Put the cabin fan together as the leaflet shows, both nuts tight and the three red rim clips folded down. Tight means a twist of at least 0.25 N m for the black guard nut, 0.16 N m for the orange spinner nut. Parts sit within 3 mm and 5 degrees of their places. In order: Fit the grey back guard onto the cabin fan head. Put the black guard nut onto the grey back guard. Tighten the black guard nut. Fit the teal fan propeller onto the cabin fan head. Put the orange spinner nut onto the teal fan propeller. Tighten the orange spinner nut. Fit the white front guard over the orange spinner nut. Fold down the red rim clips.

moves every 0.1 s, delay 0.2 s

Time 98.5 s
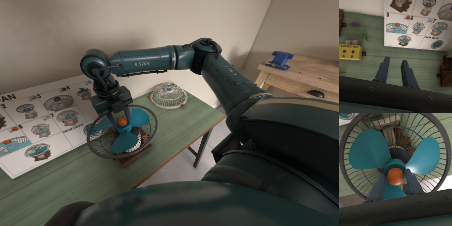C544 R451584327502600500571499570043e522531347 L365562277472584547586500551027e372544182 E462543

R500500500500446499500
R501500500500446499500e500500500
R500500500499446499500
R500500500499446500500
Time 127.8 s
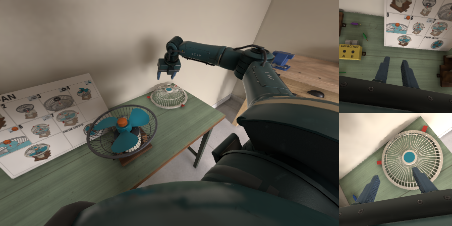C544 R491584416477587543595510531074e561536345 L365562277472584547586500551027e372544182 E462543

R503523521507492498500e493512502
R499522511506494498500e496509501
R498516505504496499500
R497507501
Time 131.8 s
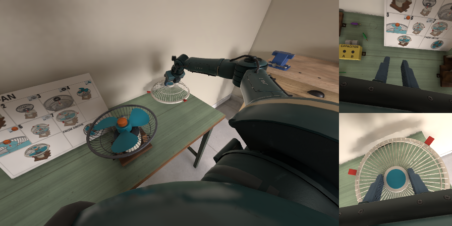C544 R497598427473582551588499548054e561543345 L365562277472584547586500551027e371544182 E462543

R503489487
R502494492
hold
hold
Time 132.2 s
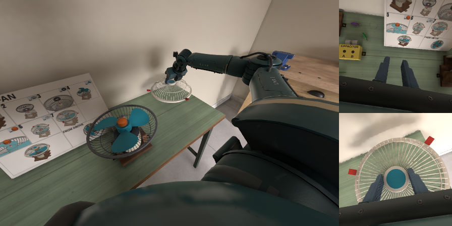C544 R498592420473582551588499548054e568540342 L365562277472584547586500551027e371544182 E462543

hold
R495493491
R491486482
R487479474e504492498
R484475469e504490498
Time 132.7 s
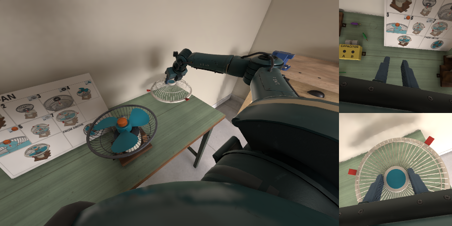C544 R498591419473582551588499548054e569540342 L365562277472584547586500551027e371544181 E462543

R482472464e503489498
R480471461
R480470461
R479469461
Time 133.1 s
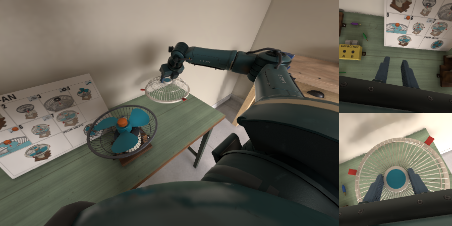C544 R491581406473582551588499548054e571536341 L365562277472584547586500551027e372544181 E462543

R479469460500500500500
R479470459
R478473458
R477477457
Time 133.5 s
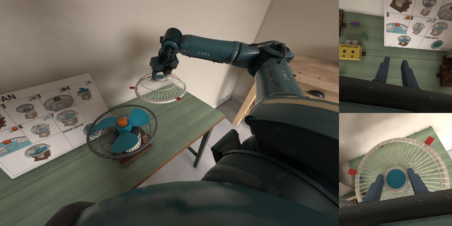C544 R483570391473582551588499548054e569532341 L365562277472584547586500551027e371544182 E462543

R476483455e477483505
R475489453
R475495452
R475499452
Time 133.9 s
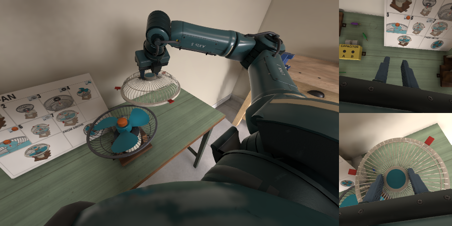C544 R474559373473582551588499548054e561526344 L365562277472584547586500551027e371544182 E462543

R475500452
R475500452500500500500
R476502453
R477506456e457488496
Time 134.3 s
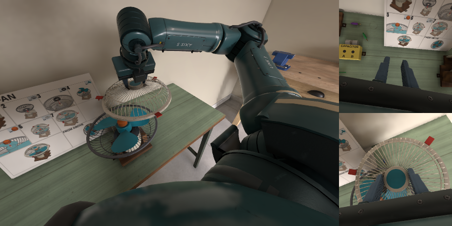C544 R461557350473582551588499548054e546521346 L365562277472584547586500551027e371544182 E462543

R481514465
R487521475
R494524487
R498521496
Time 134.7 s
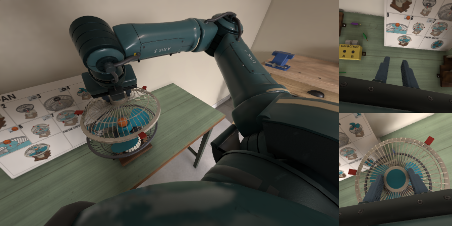C544 R452560332474582552588499547054e529517345 L365562277472584547586500551027e372544182 E462543

R500513500
hold
hold
hold
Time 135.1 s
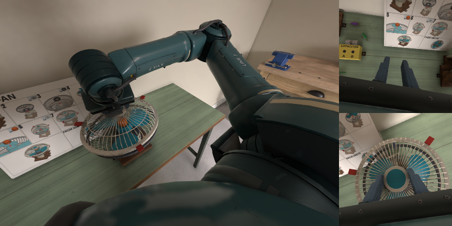C544 R450568328473582551588499548054e524521345 L365562277472584547586500551027e371544182 E462543

R500504500
R500508501
R500508501500500499500
R500506501
R500506500
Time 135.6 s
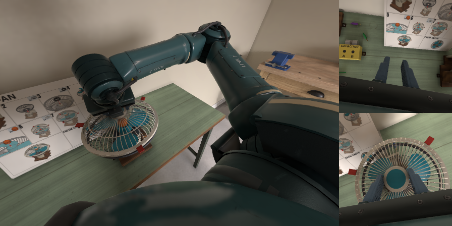C544 R450570328473582551588499548054e524522346 L365562277472584547586500551027e372544182 E462543

R500506499
R500506499
R500505500
R500505500
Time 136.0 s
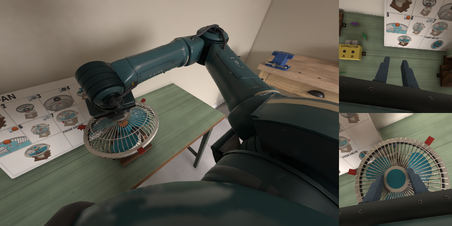C544 R450573329474582551588498547054e524523346 L365562277472584547586500551027e372544182 E462543

R500505500
hold
hold
hold
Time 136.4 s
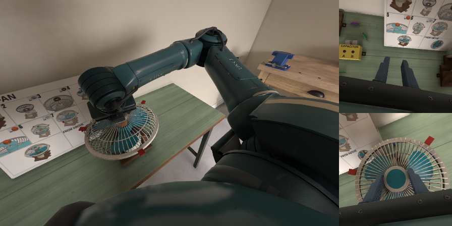C544 R450576329474582551588499547054e523524346 L365562277472584547586500551027e371544182 E462543

R500501500500500499514
hold
hold
hold
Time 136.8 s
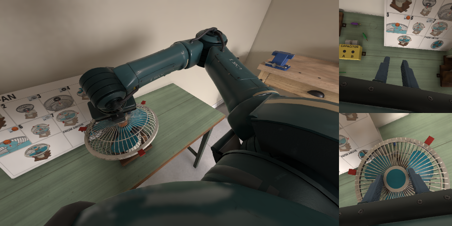C544 R450576329474582551588499547061e524525346 L365562277472584547586500551027e371544182 E462543

R499495500500497499500 L504501504500502500497
R499484500499492499500 L511502512499505500500
R502476505498486498500 L519503520499508500494
R507474515497482498500 L525504525499511499500
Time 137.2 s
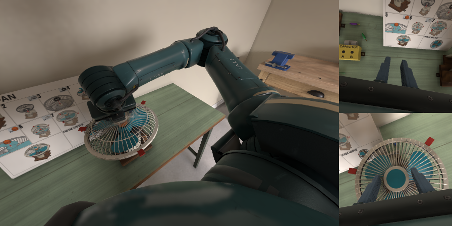C544 R450574328473582550586498550068e524524346 L366562278473584548587500549024e371544182 E462543

R512481527497479498460e550501502 L529505529499513499493
R516494537498476498460e558510500 L532505533500514500500
R518504541498474499460 L534505535500515500496
R520508543499473500500 L535506535500516500500
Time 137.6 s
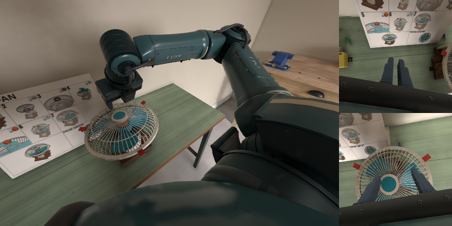C544 R453565337463585537569499572068e539523347 L377564289482585550594500533011e370546193 E462543

R519509542500473501500 L534506535501516499495
R519511540501474502500 L534505535502515499500
R516515535501477503460 L534507535502515500500
R512519528501480503460 L533508534502515500500
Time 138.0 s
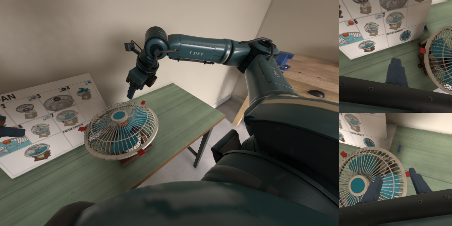C544 R461568352452586520540501591060e561531344 L390566303493584553599500513000e370549209 E462543

R508522517502483503460 L529512529502514500500
R503522507502486503467 L522517522502512500500
R500516501501491502500 L514520514502510500500
R499507500 L507520506502508500500
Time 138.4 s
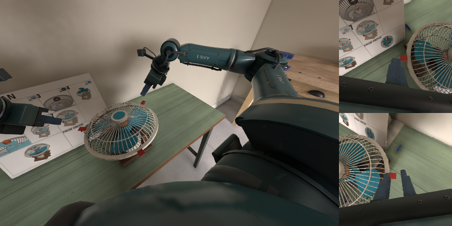C544 R466577365444582505509500600020e569537342 L405571318507583555599500489000e373552223 E462543

R500501500 L502515501502505500500
L500507499
hold
hold
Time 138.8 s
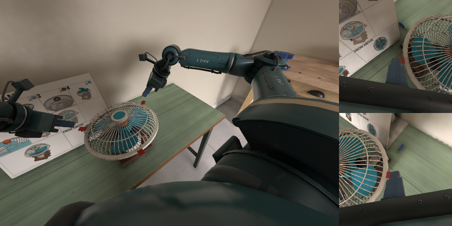C544 R466580365442582502503500600000e570539342 L408578321512582556598500479000e375557224 E462543

R500509498500499500500 L503509502
R500518496 L505518504
R500520497 L504520503
R500517498e500501500 L502517501
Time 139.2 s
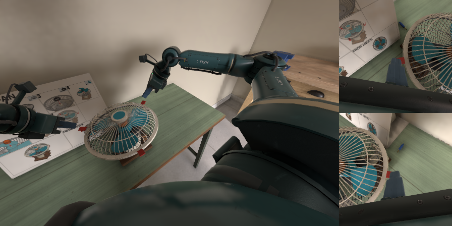C544 R466582364442582501502500600000e570539342 L409581321512582556598500479000e375558224 E462543

R499515498 L501515500
R499514499 L501513500
R499512498 L502511500
R499508497 L503509500
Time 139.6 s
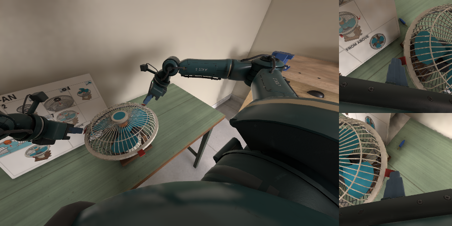C544 R466589363442582501502500600000e570541342 L410588322512582556598500479000e376561224 E462543

R500502500 L499502500
R502495505 L494495499
R503488508 L491486499499501500500
R504484509500501499515 L491479498
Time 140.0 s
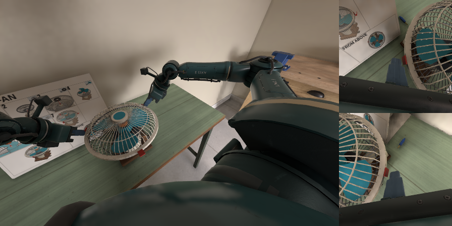C544 R466593363442582501502500600000e570542342 L410591322512582556598500479000e376563223 E462543

R505480511499507498500 L495471495498501501500
R507477513499514497538 L504469490498502501500
R514476518499521496500 L522474486498503501500
R522475522498525496540 L537484484497503501500
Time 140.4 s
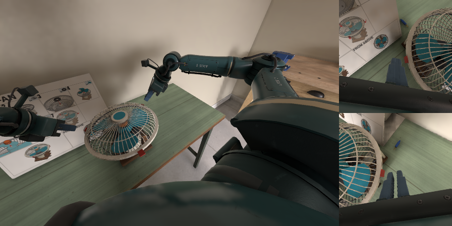C544 R468585367444583504509501600013e570540341 L407581320512583554597500478000e375559223 E462543

R531477527498529497539 L546491483497503501500
R537481529499531497540 L547494483497503501500e504492516
R540484529501532498533 L547495483
R541486528502531500500 L547495483498502500500
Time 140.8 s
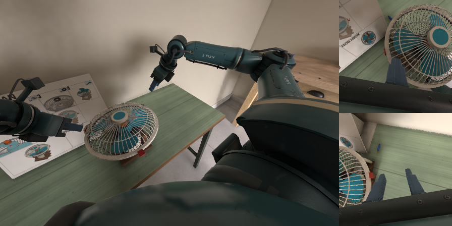C544 R477576376453586520541502591044e573537340 L421574314513585551596501474000e375554227 E462543

R537488525502528501500 L547495483497503500500
R531490521502524501500 L547495483497504501500
R525492517502519502500 L546496484497503501500
R519494513502514502500 L546496484497503500500
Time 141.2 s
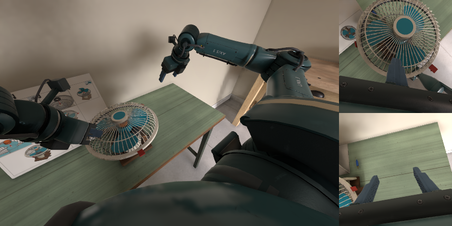C544 R494570388467586540577500564077e579536336 L441572307514586548596501470000e379551236 E462543

R511497507501508501500 L546496484498503500500
L544499484498503500500
L537506486498502501500
R499500500 L528513489498502500500
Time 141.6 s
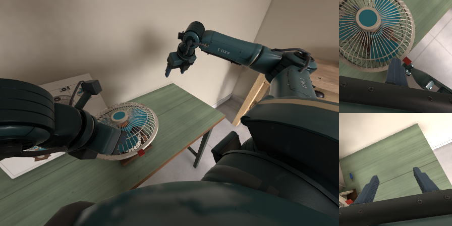C544 R502567393475584548589500546077e582536334 L461570300516588544594501466000e387548250 E462543

L516518494498502500500
L506519498
L501512500
L500504499500501500500
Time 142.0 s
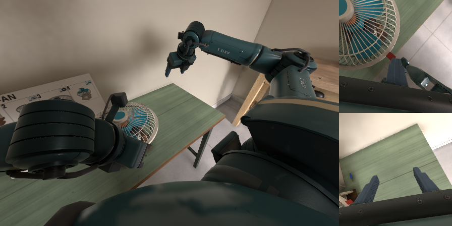C544 R502567393475584548589500545077e582536334 L474576295516590541593500463000e395548258 E462543

L500500500
hold
hold
hold
L500508502
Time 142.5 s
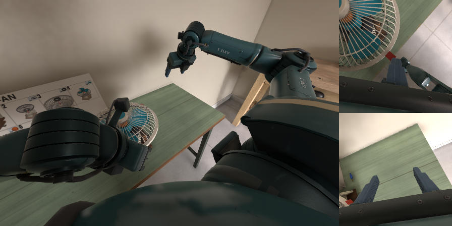C544 R502567393475584548589500546077e582536334 L474578295516590541593500462000e395550257 E462543

L500516503
L500518502
L500516501
L499515501
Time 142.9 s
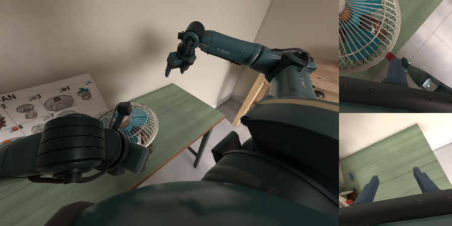C544 R502567393475584548589500546077e582536334 L474581296516590541593500462000e395552257 E462543

L499514501
L498512502
L499508502
L501502499
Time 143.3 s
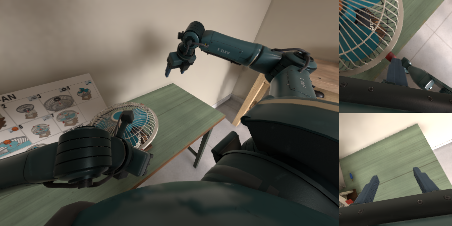C544 R502567393475584548589500546077e582536334 L474589296516590541593501462000e394556255 E462543

L503496496
L505488494
L505483493500499500510
L505480492500497500500
